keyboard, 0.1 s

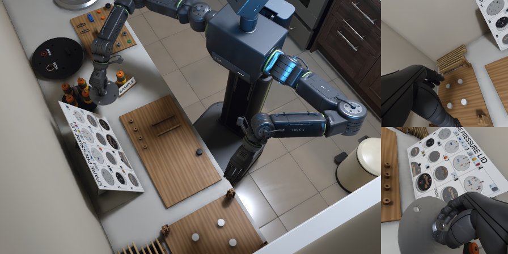R -357 1354 895, 0 100 0, -30 0 -96, 19, tips 13 24 104, 20 54 105, 6 55 105, -9 35 48, -18 35 43. L 181 1199 481, 0 100 0, 63 0 77, 81, tips 13 10 103, 18 -89 104, 3 -90 105, -11 -90 102, -24 -88 86. Base. Camera 1515, 2 88 47, 100 -2 0

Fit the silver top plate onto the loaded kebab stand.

R> a17 w5 x15
